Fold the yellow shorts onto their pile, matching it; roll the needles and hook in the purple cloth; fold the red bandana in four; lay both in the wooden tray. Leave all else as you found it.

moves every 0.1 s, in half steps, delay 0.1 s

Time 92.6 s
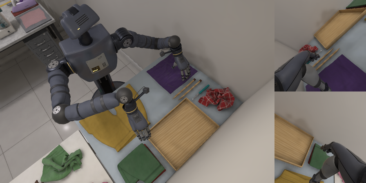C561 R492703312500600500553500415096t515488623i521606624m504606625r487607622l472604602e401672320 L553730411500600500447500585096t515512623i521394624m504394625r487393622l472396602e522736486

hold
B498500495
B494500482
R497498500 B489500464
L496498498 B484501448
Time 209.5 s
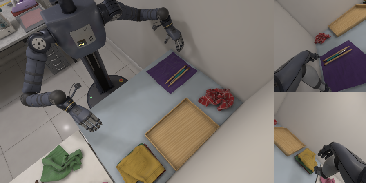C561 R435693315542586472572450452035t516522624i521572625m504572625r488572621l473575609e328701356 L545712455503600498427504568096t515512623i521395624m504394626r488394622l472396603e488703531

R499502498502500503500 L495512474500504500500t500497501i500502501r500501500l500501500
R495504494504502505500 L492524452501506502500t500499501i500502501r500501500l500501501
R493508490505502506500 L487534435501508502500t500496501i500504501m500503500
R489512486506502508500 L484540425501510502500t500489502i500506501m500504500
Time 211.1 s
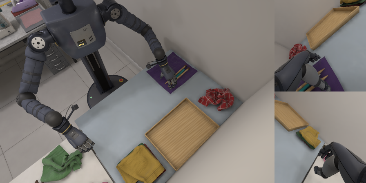C561 R419717295512599491578485439035t516522624i521572625m504572625r488572621l473575609e328695352 L533747402500600500441500581095t515508624i521398625m504398626r488398622l472399604e500714499

R492522489505504506500 L501522502
R496510495
R499502498
hold
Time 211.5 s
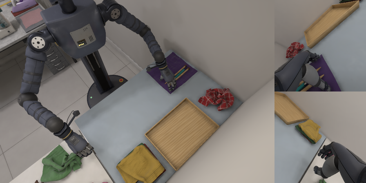C561 R417723292507600495576492436035t516522624i521572625m504572625r488572621l473575609e330695352 L533752402500600500441500581095t515508624i521398625m504398626r488398622l472399604e498715500

hold
hold
L500504500
L500508500
L498510501
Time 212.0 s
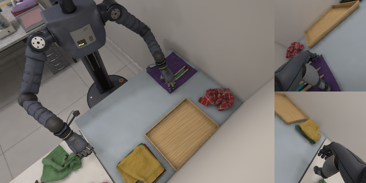C561 R417723292507600494576491436035t516522624i521572625m504572625r488572621l473575609e330695352 L533753402500600499441501581095t515508624i521398625m504398626r488398622l472399604e498715500

L500510500
L500510500
L500508500
L500506500
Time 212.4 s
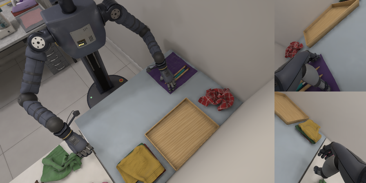C561 R417723292507600494576491436035t516522624i521572625m504572625r488572621l473575609e330695352 L533755402500600499441501581095t515508624i521398625m504398625r488398622l472399604e498716500

hold
hold
L497504500
L496504498
L491504492
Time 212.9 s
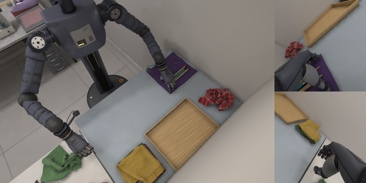C561 R417723292507600494576491436035t516522624i521572625m504572625r488572621l473575609e330695352 L533755402501600499441501580095t515508624i521398625m504398625r488398622l472399604e497716500

L486504488
L481504484
L476504481m501500500
L471504474
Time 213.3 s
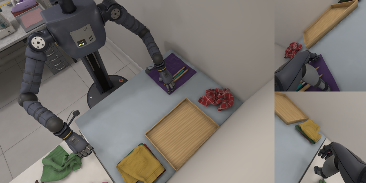C561 R417723292507600494576491436035t516522624i521572625m504572625r488572621l473575609e330695352 L531755400501600499441501580095t514508624i521398625m504398625r488398622l472399604e496717498

L469504471
L463504467t501500500
L459504465
L455504463
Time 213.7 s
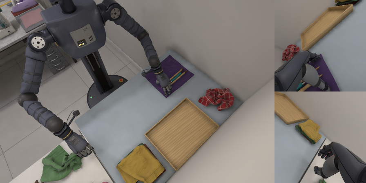C561 R417723292507600494576491436035t516522624i521572625m504572625r488572621l473575609e330695352 L524755394501600499441501580095t514508624i521398625m504398625r488398622l472399604e494720492

L457504462t502499500
L457504462
L457504462
L457504462
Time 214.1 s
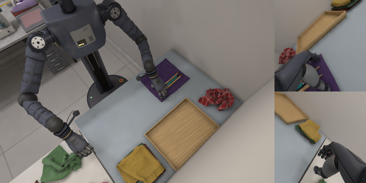C561 R417723292507600494576491436035t516522624i521572625m504572625r488572621l473575609e330695352 L516755386501600499441501580095t515508624i521398625m504398625r488398622l472399604e491723485

L457504462
L457504462
L457504462
L457504462
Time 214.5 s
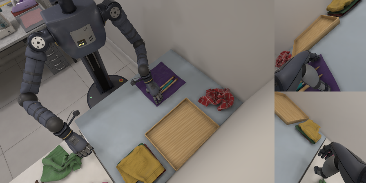C561 R417723292507600494576491436035t516522624i521572625m504572625r488572621l473575609e330695352 L507755378501600499441501580095t515508624i521398625m504398625r488398622l472399604e486726477

L457504462
L457504462
L457504462
L458504464
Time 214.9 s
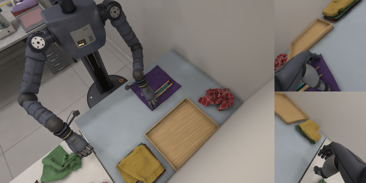C561 R417723292507600494576491436035t516522624i521572625m504572625r488572621l473575609e330695352 L498755370501600499441501580095t515508624i521398625m504398625r488398622l472399604e482728468

L458504464
L457504462m500501501e493496463
L457502462t501499500e507488462
L460504462e513486463
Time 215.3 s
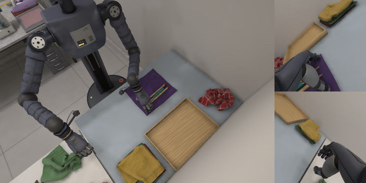C561 R417723292507600494576491436035t516522624i521572625m504572625r488572621l473575609e330695352 L490755362501600499441501580095t515508624i521398625m504398625r488398622l472399604e478728460

L457504462t501498500e510484463
L458504464t500499500e508484460
L458504464m501501500e505484459
L458504464e492488459
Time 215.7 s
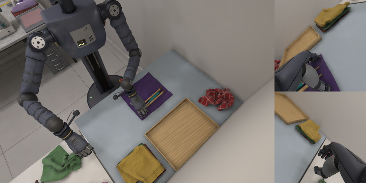C561 R417723292507600494576491436035t516522624i521572625m504572625r488572621l473575609e330695352 L481755354501600499441502580094t516507624i521398625m504398626r488398622l472399604e480724452

L458504464
L457504462t501498501
L457504462t501497501
L458504464
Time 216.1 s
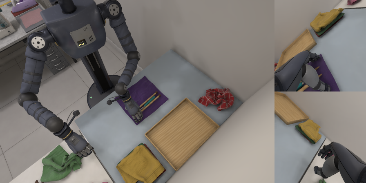C561 R417723292507600494576491436035t516522624i521572625m504572625r488572621l473575609e330695352 L472755346501600499441501580093t515507624i521398625m504398625r488398622l472399604e477722444

L459504465
L462504466
L466504468e489482466
L471504474e506478468
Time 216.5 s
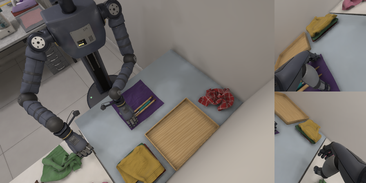C561 R417723292507600494576491436035t516522624i521572625m504572625r488572621l473575609e330695352 L464755338501600499441501580092t515505624i521398625m504398625r488398622l472399604e470720436

L476504478e510478473
L480504483e506482478
L483504487e504486482
L488504491e506488488
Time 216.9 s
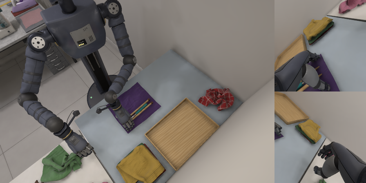C561 R417723292507600494576491436035t516522624i521572625m504572625r488572621l473575609e330695352 L459755333501600499441501581092t515505624i521398625m504398625r488398622l472399604e472716430

L494504495e506490491
hold
L500504500
hold
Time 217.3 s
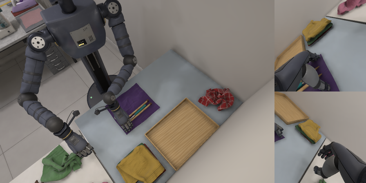C561 R417723292507600494576491436035t516522624i521572625m504572625r488572621l473575609e330695352 L457755332501600499441501581092t515505624i521398625m504398625r488398622l472399604e473714428

hold
L500496500
L500488500e514490495
L502482499t501501500e521486492
L503482500t499503500e518486491
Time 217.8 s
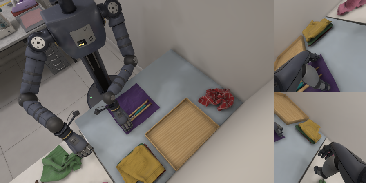C561 R417723292507600494576491436035t516522624i521572625m504572625r488572621l473575609e329695352 L457753332501600499441501581091t516504625i521398625m504399626r488398622l472399604e474713427

L501488502t499504500m500499500
hold
hold
hold
R507502502t499497500i500502500m500503500r500503500l500502500 L507496502t500492500i500506500m500508500r499508500l500504502
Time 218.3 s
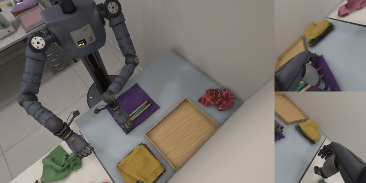C561 R417723292507600494576491436035t516522624i521572625m504572625r488572621l473575609e330695352 L457751332500600499441501581095t515508624i521398625m504398626r488398622l472399604e476711426

R514506505 L515492507t500488500i500510500m500511500r499511500l500507503
R526512511501500502500 L530484513500502500500t500489500i500510500m500511500r500511500l501507503
R537518517501502502500t500499500 L544478520t500490500i500510500m499512500r500511500l501506503
R549522523502502503500 L558472524t500489500i500510500m499512500r500512500l500511502
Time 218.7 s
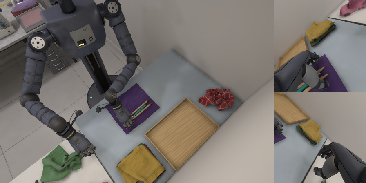C561 R421725293506600495576492436040t515519624i521574625m504575625r488575621l473576609e332696351 L462749334500600499441501581072t515496625i521409626m505409626r487409622l472406607e479711428

R557526527502502503500 L566472529t500488500i500510500m500512500r500512500l500517502
R561528529502502503500 L569474529499502498500t500490500i500509500m500507500r500510500l500511500
R561528529502504503500 L566480529t500498500i500505500m500506500r500505500l500504500e549492533
R561526532 L565486527t500498500i500505500r500503500l500502500
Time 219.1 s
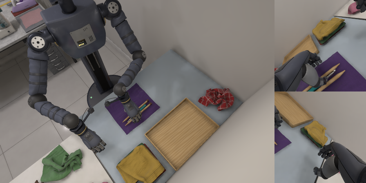C561 R433730299504600497575495434040t515519624i521574625m504575625r488575621l473576609e341700352 L476743340501600499442502582047t515483625i521421626m504422626r487423622l472421609e488711434

R561526535501502502500 L565490527t500501500i500502500m500501500
R563524538 L563498528500502500500t500493499i500505499m500502499
R565522541501502502500 L564500530t500497500i500502500m500501500
R568522545 L567504530500502500500t500494499i500504499m500502499
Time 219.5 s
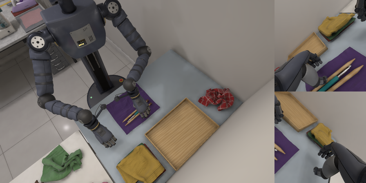C561 R446736307503600498574497433040t515519624i521574625m504575625r488575621l473576609e352704353 L489742346501600499443502582040t515481624i521426625m504425625r487425622l472423609e497710442

R572520547 L566506529t500501500i501500500m500500501
R568520545 L563508528500502500500i500499500m500499500
R562522541500502500500 L556510526500504500500m500499500e532488536
R553528535501502502500 L547512523i500499500
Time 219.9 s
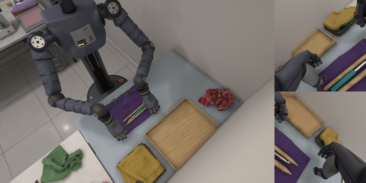C561 R461740317502600498574497433040t515519624i521574625m504575625r488575621l473576609e364707356 L503743352501600498444502583039t515480624i521426625m504425625r487425622l472423609e504709451

R547532530 L537516517
R533538521 L526528511
R522542513 L518536507
R510536507 L508534504
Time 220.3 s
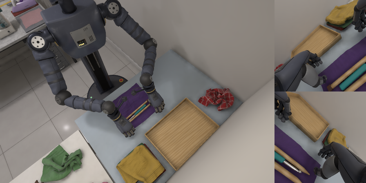C561 R470748323501600499573499432040t515519624i521574625m504575625r488575621l473576609e373709360 L510748356501600498445502583040t515481624i521426625m504425625r487425622l472423609e507708457

R505522504 L504524502
R501510502 L500512500
R500504500
hold
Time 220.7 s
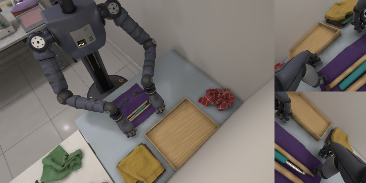C561 R471752323501600499573498432040t515519624i521574625m504575625r488575621l473576609e375711362 L511752356501600498445502583040t515481624i521426625m504425625r487425622l472423609e507709458

hold
R500502500 L500504500
R500506500 L500508500
R500510500 L500510500
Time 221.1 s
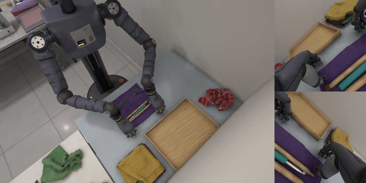C561 R471753323501600499573498432040t515519624i521574625m504575625r488575621l473576609e375711362 L511753356501600498445502583040t515481624i521426625m504425625r487425622l472423609e506709458

R500510500 L498508501
R500510500 L498508501
R500508500 L500508500
R498506501 L500506500
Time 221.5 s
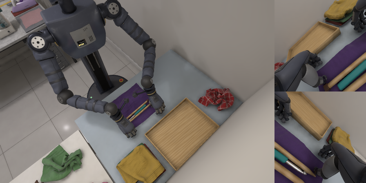C561 R471755323501600499573498432040t515519624i521574625m504575625r488575621l473576609e375711363 L511755356501600498445502583040t515481624i521426625m504425625r487425622l472423609e506710458

hold
hold
R498506501t500504500i500496500m500496500r500496500l500497500 L498504501t500496500i500504500m500504500r500505500l500504500
R497506502i500495500l500496500e492500496 L498504504i500505500m500505500r500506500l500505500
R495506504i500495500m500496500r500496500l500496500 L496504505t500496500r500506500l500505500
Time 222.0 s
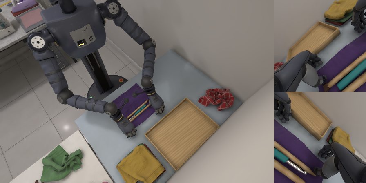C561 R471755324501600499573498432037t514521624i521572625m504573625r488573621l472575609e375711363 L511755356501600498445502583037t515479624i521427625m504427625r487428622l472425609e506710458

R495506504t501504500i500495500m500496500r500496500l500495500 L498504504t500496500i500505500m500505500r500506500l500505500
R495506504i500495500m500496500r500496500l500495500 L498504504t500497500i500505500m500505500r500506500l500505500
R495506504t501503500i500495500m500496500r500496500l500495500 L499504506t501497500i500505500m500505500r500506500l500505500
R495506504i500495500m500496500r500496500l500495500 L499504506t501497500i500505500m500505500r500506500l500505500
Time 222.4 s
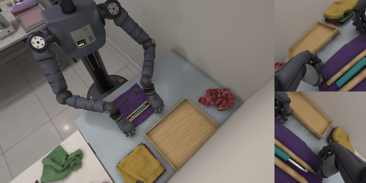C561 R470755324501600499573498432026t514525624i521566625m504568625r488568621l472569609e374711362 L510755357501600498445502583026t514475624i521434625m504433625r487435622l472431609e506710459

R495506504t500502501i500495500m500496500r500496500l500495500 L498504507t500497500i500505500m500505500r500506500l500505500
R494506505t500502501i500494500m500496500r500496500l500494500 L496504505t500497500i500505500m500505500r500506500l500506500
R494506505t500502501i500494500m500496500r500496500l500494500 L496504505t500497501i500505500m500505500r500506500l500506500
R494506505t500503500i500494499m500496500r500496500l500494500 L498504507t500497501i500505500m500505500r500506500l500506500
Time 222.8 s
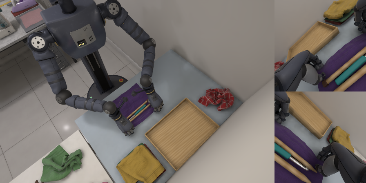C561 R469755325501600499574498432016t515530624i521560626m504563625r488563621l472562609e372712363 L509755358501600498445502583016t515470624i521439625m504439625r487443622l472438609e506710460

R494506505t500503500i500494499m500495500r500496500l500494500 L498504507t501497501i500506500m500505500r500506500l501506500
R494506505t500504500i500494500m500495500r500496500l500494500 L498506507t500495500i500506500m500505500r500506499l501506500
R494506505m500495500r500496500l501494500 L498506507t500494500i500507500m500505500r500506499l500506500
Rt501503500i500495499m500495500r500496500l501494500 L499506506t500493499i500507499m500506499l500506500
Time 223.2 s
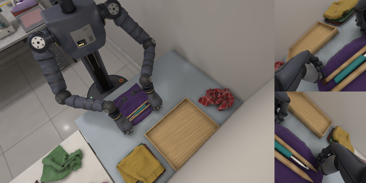C561 R468755326502600499573498432006t514534624i521553626m504557625r488558621l472555610e371713363 L509755359501600498445502583008t515467625i521444626m504444626r487450622l473446610e506711461

Rt500503500i500494498m500495500r500496500l501495500 Lt500494499i500508498m500507499r500502500
Rt501503501m500495500r500496500 Lt500499499m500506499
Rt500504501m500495500r500496500 Lt500498499i500503499m500503500
Rt501505500m500494500r500496500 Lt501484495i499508497m501503498
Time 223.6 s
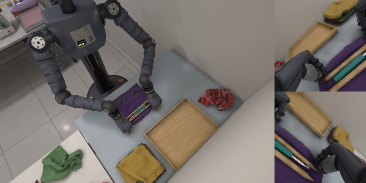C561 R468754327502600499573498432001t514536625i522551626m504552626r488554621l473549610e371713363 L508755360501600498445502583000t515464625i522450625m504450625r487453621l472450610e506711461

Rt501507498i499497499m500497499r500494500 Lt503471488i498514493m501505496
Rt503522492i498488496m501493496 Lt504462481i497519490m501508494
Rt504534484i497481492m501490494 Lt504466482
Rt505539479i497478489m501488493
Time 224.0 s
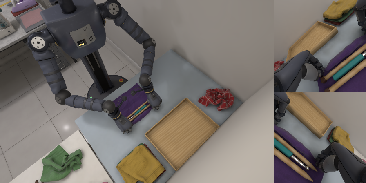C561 R468754327502600499573498432000t515537625i522551626m504551626r488548622l473549610e371713363 L508755360501600498445502583000t515458623i520452625m504449625r487453621l472451609e506711461

R499506498500500500500t505538480 L504502502
R497498500498500497500i497478489 L502496503498500497500
R494488499492500493500m503491495 L500488503492500493500
R494482502490500490500 L496480505488500491500
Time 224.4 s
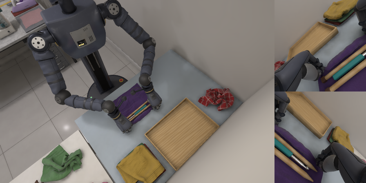C561 R468754327503600498573496432000t515541624i522551626m502548625r488547621l473549610e370713363 L508754360502600497445504583000t515457623i522451625m503448625r487453621l472451609e506711462

R495478506488500487500 L494478509486500491500
R493480508487500485500 L494480512483500490500
R493484508488500487500 L493484510483500490500
R494490505489500488500 L493490508487500492500
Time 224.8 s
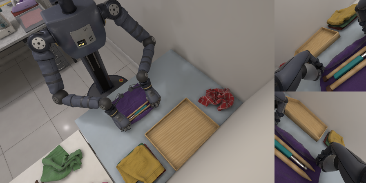C561 R467750328513598489572483433000t515540624i522551626m505549625r488547621l473549610e365715365 L508750361509598485446517582000t515456623i522451625m503448625r487453621l472451609e506712467

R495496504491500492500 L493496508491502494500
R498498504
L498500501499500498500
R500500500
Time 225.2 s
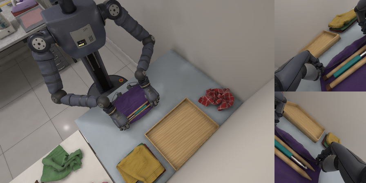C561 R466749328518597484571476434000t516540624i522551626m505549625r488547621l473549610e361717367 L507749362513597480447524581000t515456623i522451625m503448625r487453621l472451609e505713471

L500500500
hold
hold
R498498501499500498500 L498500501499500498500
R497498502496500495500 L498498504495500496500
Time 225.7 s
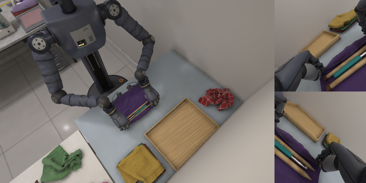C561 R466749328518597484571476434000t516540624i522551626m505549625r488547621l473549610e361717367 L507749362513597480447524581000t515456623i522451625m503448625r487453621l472451609e505713471

R495498506491500492500 L495498506490500493500e497502517
R492496509488500487500 L493496510484500489500
R488496511484500482500 L490496513482500489500
R487496512481500481500 L489496516479500488500
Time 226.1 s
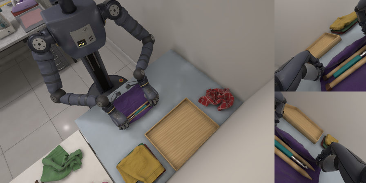C561 R465748329524595479570468436000t516540624i522551626m505549625r488547621l473549610e358719369 L506748363518595473448532579000t515456623i522451625m503448625r487453621l472451609e504714475

R488498514481500481500 L489498516478500487500
R488502514483502480500e471522539 L489502516478500484500
R488502514483500480500e473522545 L488502514478500484500
R488504514481500481500e478524554 L486502515478500487500
